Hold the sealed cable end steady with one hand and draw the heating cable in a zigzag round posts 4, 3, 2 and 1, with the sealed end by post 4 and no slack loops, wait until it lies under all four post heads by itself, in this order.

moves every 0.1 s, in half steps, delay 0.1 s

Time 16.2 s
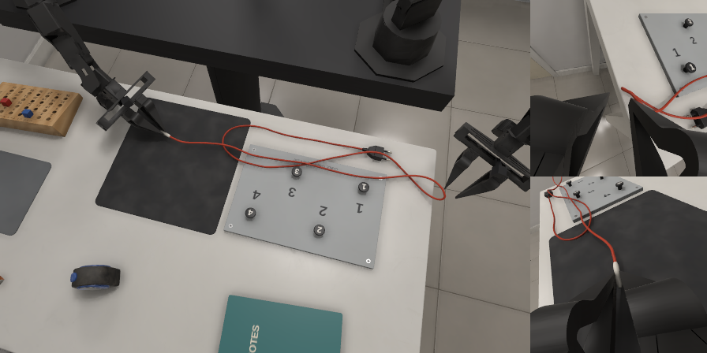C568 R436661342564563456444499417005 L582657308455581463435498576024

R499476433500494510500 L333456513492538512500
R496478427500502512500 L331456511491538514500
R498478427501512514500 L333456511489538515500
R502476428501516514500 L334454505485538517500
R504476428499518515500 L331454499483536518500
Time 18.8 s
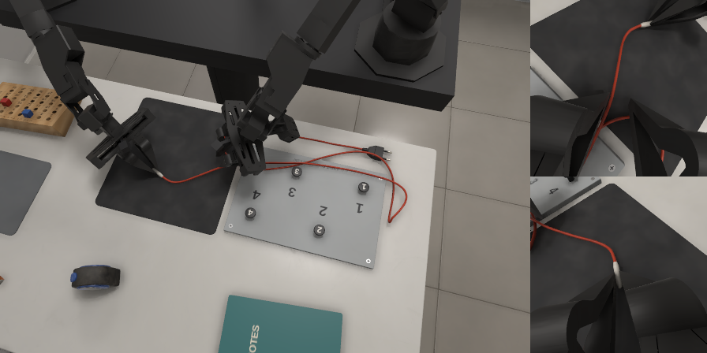C568 R434663321548577458436498423005 L469661326450586488476499597024

L506514468
L506520470
L502522479
L499516486
L498514490
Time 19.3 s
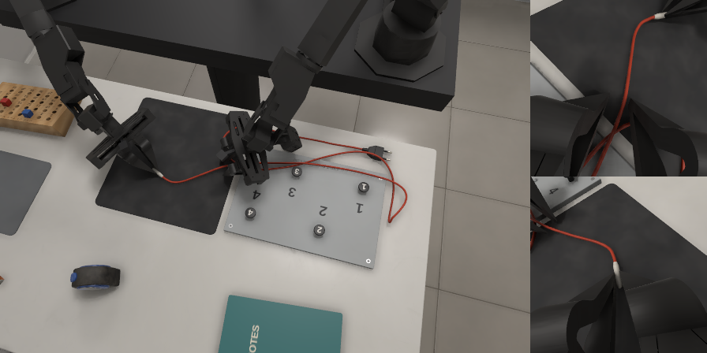C568 R434663321548577458436498423005 L470665323449585488475499597023

hold
hold
L496504493498498500478
L496494493
L492492502498500500500
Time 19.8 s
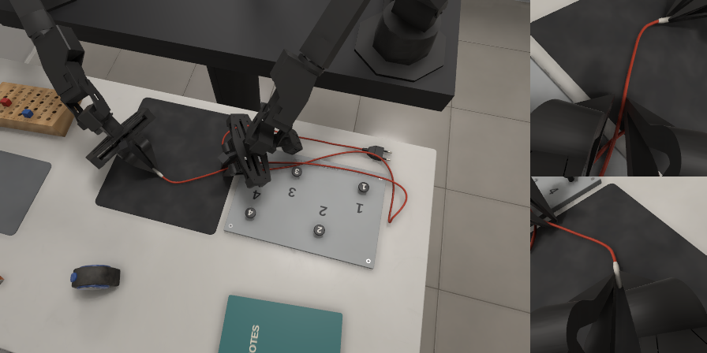C568 R434663321548577458436498423005 L471666321449585486473500596003

hold
hold
R507464484 L490478500
R513452483493500497500 L492462489498504502500
R524436485 L495442475
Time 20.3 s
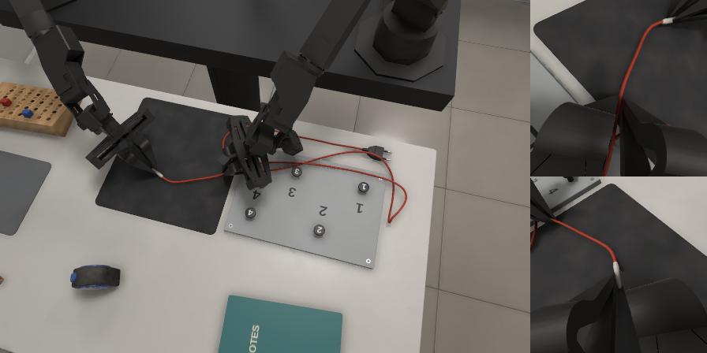C568 R434662320548577458436498423005 L471665321449585486473500596003

R536428487491498496500 L499422455495504505500
R555434489491500494500 L517418431493510507500
R571446490 L535426418493518507500
R589460488490502492500 L554444412496526509500
R600472488490504492500 L564458412498532511500
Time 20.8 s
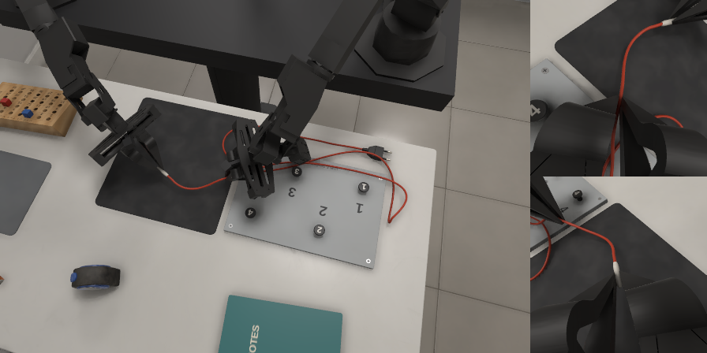C568 R440657319548576456435498424005 L475659314449586492483499599003

R605470485488504490500 L569472415498534511500
R607468483485504489500 L569478417498536513500
R606466481485504489500 L567476417498536513500
R602466480485504489500 L561474418499536515500
R586466483488502490500 L542478426498534511500
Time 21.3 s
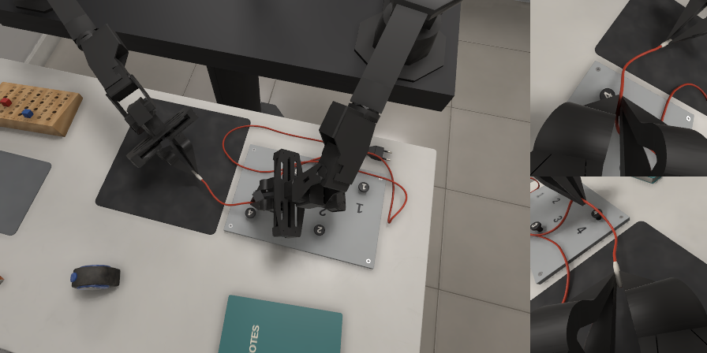C568 R461657316550571451431498427005 L490657298444582508511498599003

R565466489490502492500 L516480436495532507500
R539466492 L486482450494532501500
R521466492 L463484458493532497500
R513470493 L457488468493528497500
R509476494 L454490476493522497500
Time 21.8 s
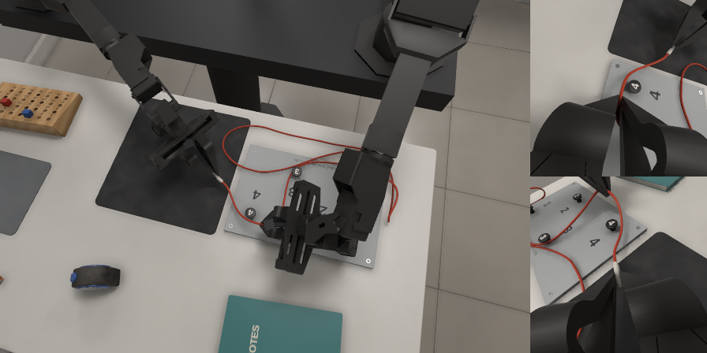C568 R468658316551570449431498428005 L492657289446582518530498595003

R509480496 L461490487496514499500
R507484496495500497500 L470488492496508501500
hold
hold
hold
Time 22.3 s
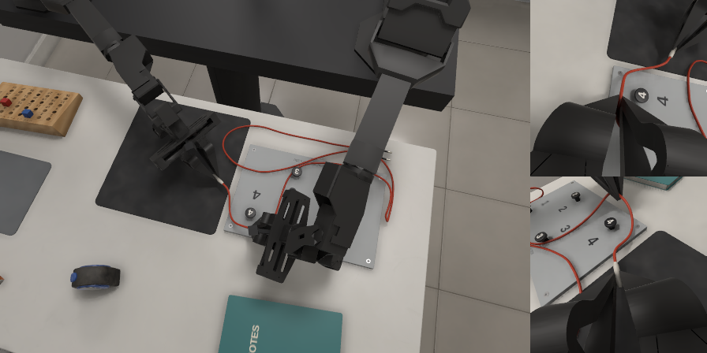C568 R468659316550569448430497428005 L487659288449583523537497593003

R508474498
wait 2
R508478498 L488484492
R508482498 L488490492
R508490498 L486498493
R508498500 L488504492
R506498501 L495506497
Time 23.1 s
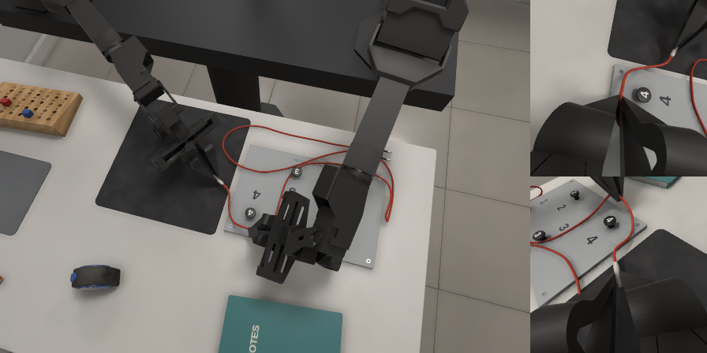C568 R468660315550569448430497428005 L487661288450583523537497593002

R506494501 L504504501496500503500
R508488500 L515496505
L525484503496498503500
L529474502
L534472507
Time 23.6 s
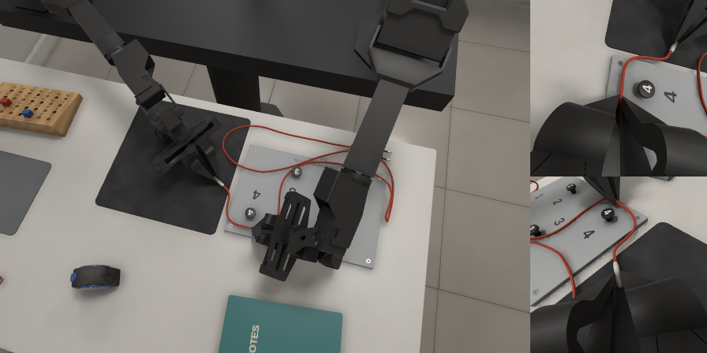C568 R467663316550569448430497428005 L489665290449583523537497593003

L531472510494494501500
L527472513494492499500
L521474514494490499500
L515474511
hold
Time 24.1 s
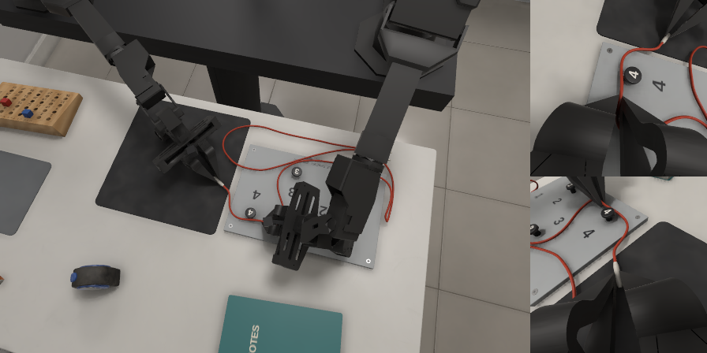C568 R467663316550569448430497428005 L493665294449584520533497594003

L504474501494498501500
hold
hold
L501474496494500501521
hold
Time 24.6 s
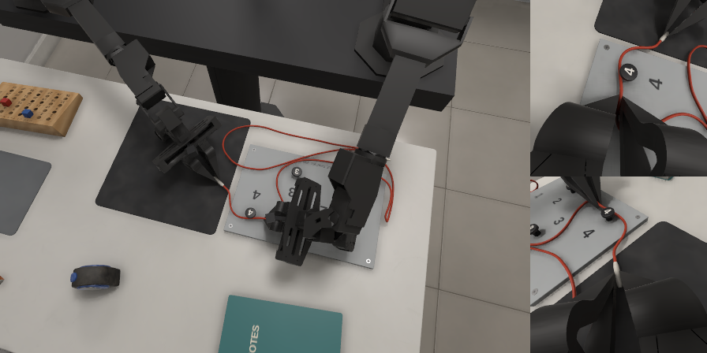C568 R467663316550569448430497428005 L494665295449584519532497595004

hold
L498476488
L497474486
L495462487
L495446487
L500428490
L510412498
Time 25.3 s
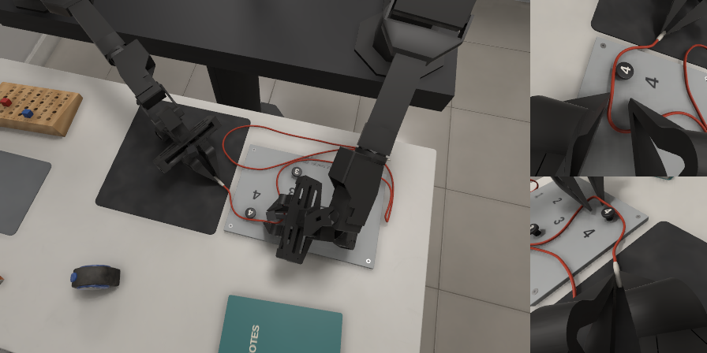C568 R468663316550569448430497428005 L495665296450584521532496595024

L538414515493500505500
L571430537495500503500
L598446552496502503500
L611456557496500503500
L615460563498500502500
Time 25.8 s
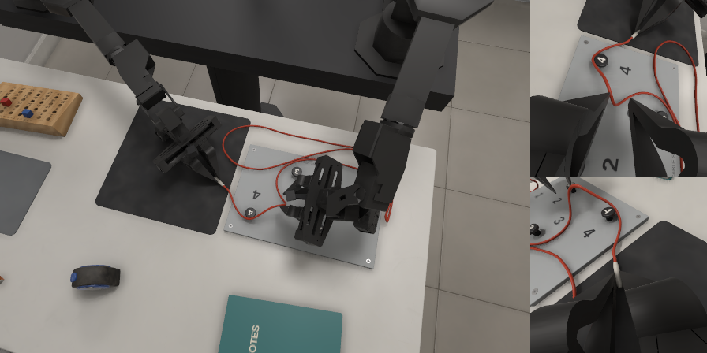C568 R468663316550569448430497428005 L505656303451584522535496594024

L615462567498500502500
L613464567498502502500
L611466565
L602474563498502500500
L587486556498502500500
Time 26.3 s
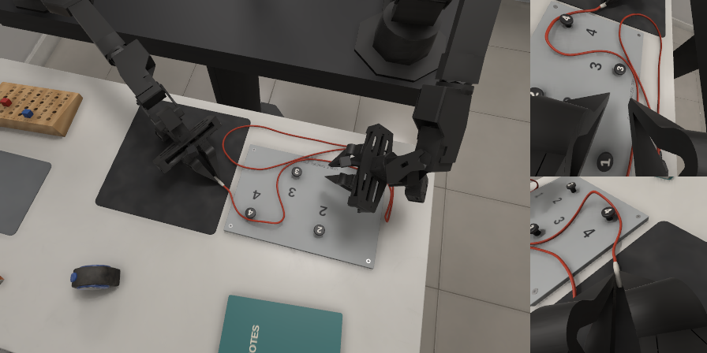C568 R468663316550569448430497428005 L530653318451584524536494593024

L552510545500502500500
L519530533500502500500
L498532519
L493526507
L493514504
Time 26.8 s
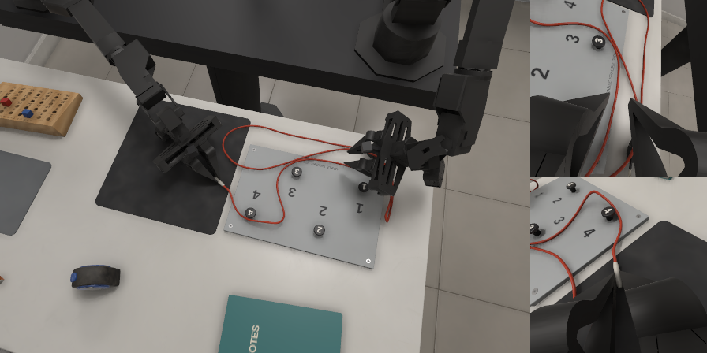C568 R468663316550569448430497428005 L536657325451584525537493593024

hold
hold
hold
L494504499498502502500
L494512499
L493520497
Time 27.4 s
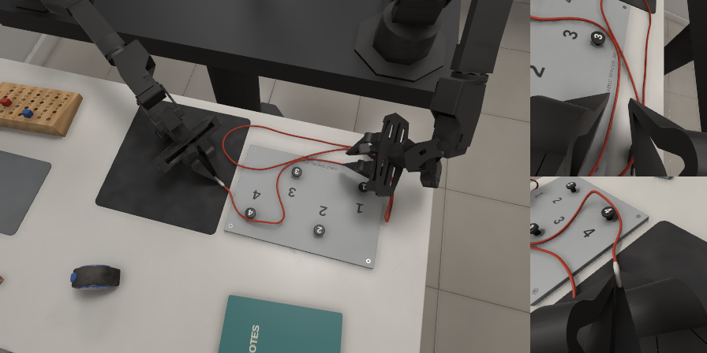C568 R468663316550569448430497428005 L536659325451584525537493593024

L495524497
L496526499
L496526499
L496522501
L496516501
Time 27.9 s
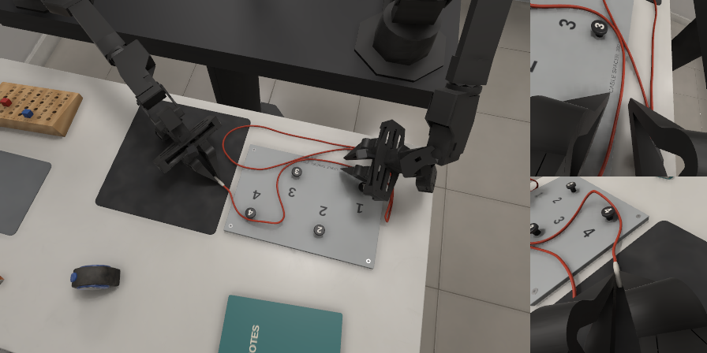C568 R468663316550569448430497428005 L536664324451583526537493592024

L496510501
hold
hold
L496510503500500498478
hold
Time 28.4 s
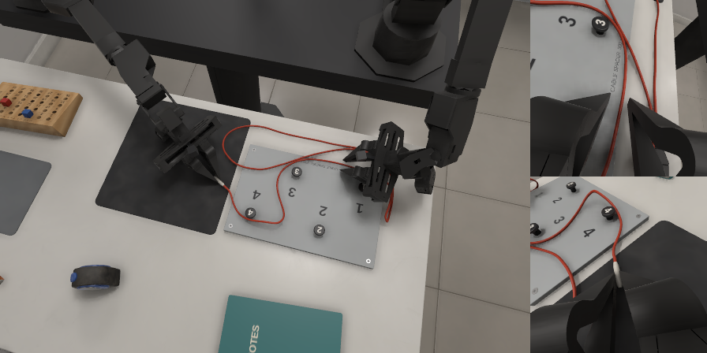C568 R468663316550569448430497428005 L536665324451583525538494592022

hold
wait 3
L495502497500504498500
L491496484498504500500
L486494462
L484490440495504505500
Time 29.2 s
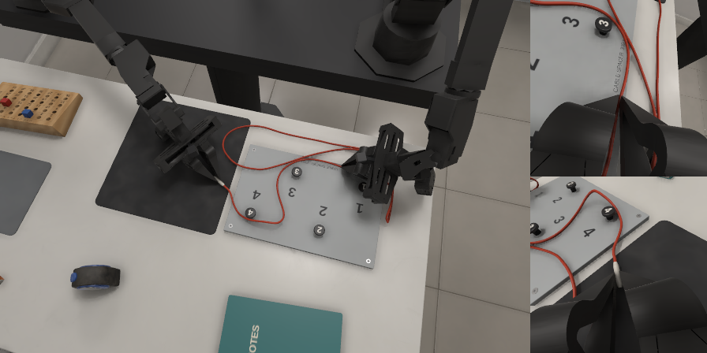C568 R468663316550569449430497428005 L535665323450583525537494593003

L482490420494502509500
L486488409492504512500
L490486398492506510500
L496484389491508508500
L499484384492514502500
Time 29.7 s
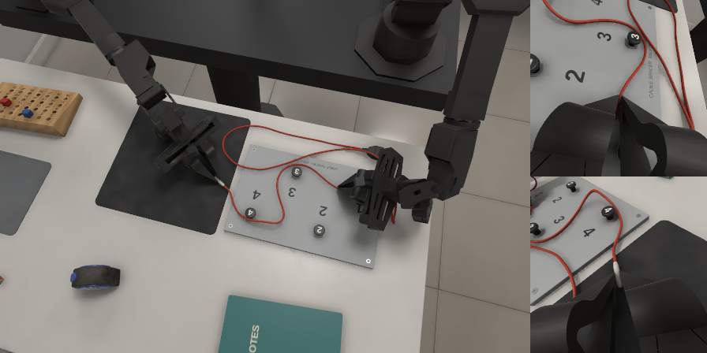C568 R468664316550569449430497428005 L532665309447581526541498591003

L501484384493516497500
L502482385493518495500
L502478389493516495500
L504474399
L503468412
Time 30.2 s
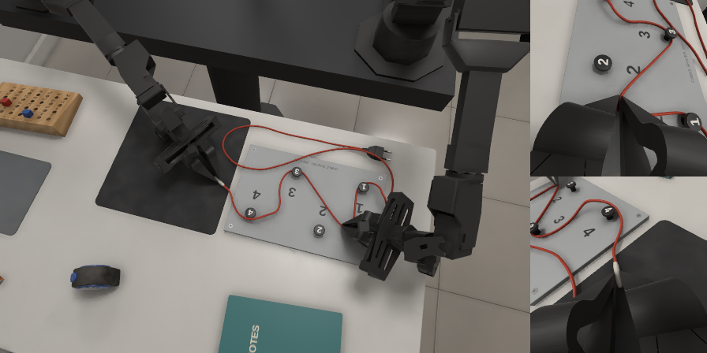C568 R468664316550569449430497428005 L532664288452582530551498586003

L494456428494504501500
L482444442
L466438452
L454438454
L446450456
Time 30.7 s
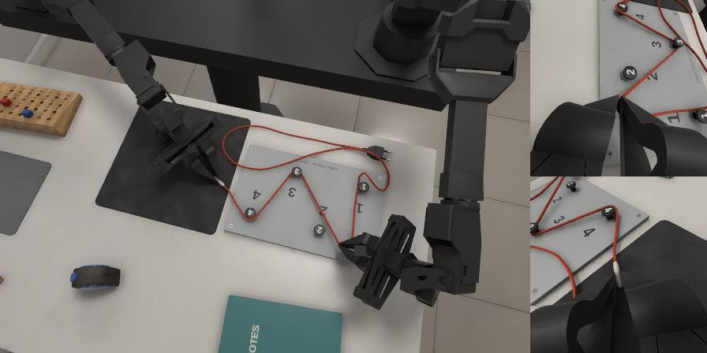C568 R468664316550569448430497428005 L528659280453582533554497584003

L443464458
L457474470492496502500
L475478485
L491482494
L498484498
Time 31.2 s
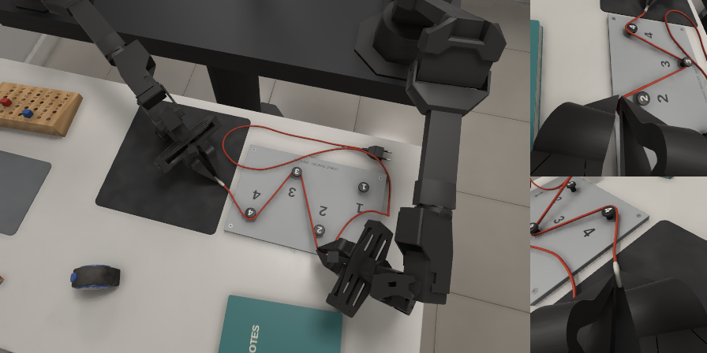C568 R468664316550569448430497428005 L518658278454582533554497584003

L498476498
hold
hold
hold
L496464493
L497474496
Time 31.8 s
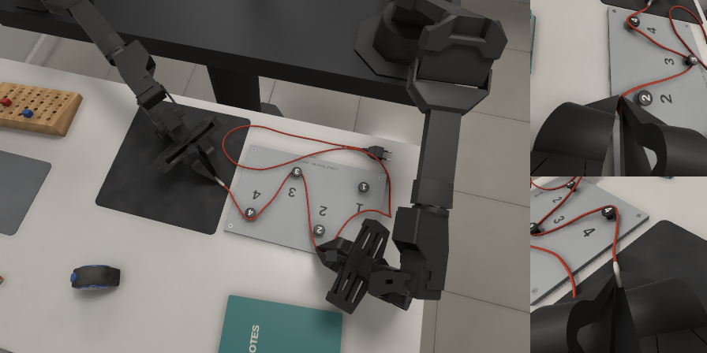C568 R468664316550569448430497428005 L518661279454582533553496585003

L496492501
L496506503495500503500
L496508499
L493502497
L495498495
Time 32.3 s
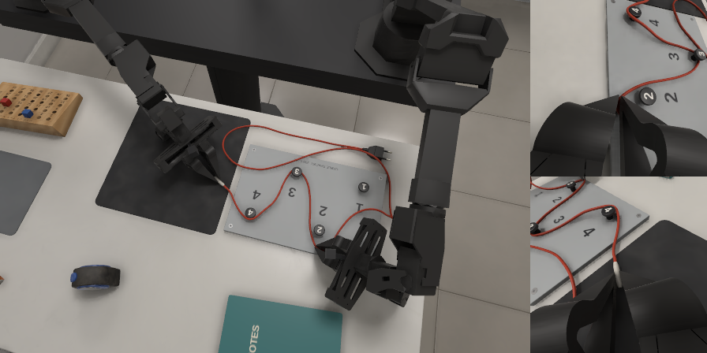C568 R468664316550569449430497428005 L519665280454582533553496585003

L495496497
hold
hold
L495496497496500501511
hold
hold
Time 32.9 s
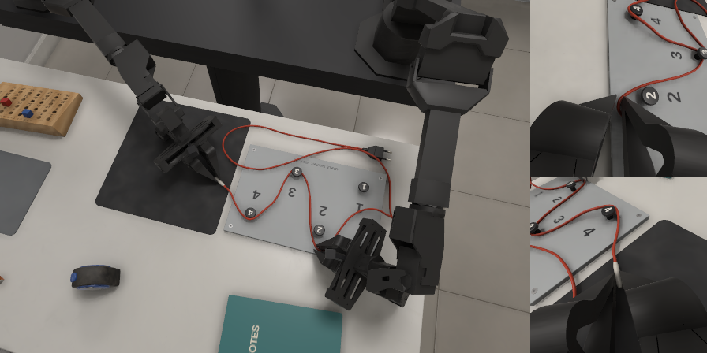C568 R468664316550569449430497428005 L519665280453582532553497585011

L493494495
L492482491494500501500
L489460488492500502500
L484440489490502500500
L475420495
L453408511485508497500
L424412536478516492500
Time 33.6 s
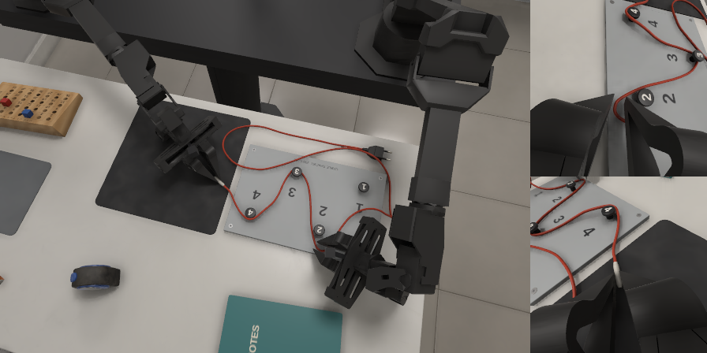C568 R468664316550569449430497428005 L518663281454583533553496585014

L401434565475524487500
L384452582474528483500
L386464584476526484500
L406474570479520488500
L432482548484514493500
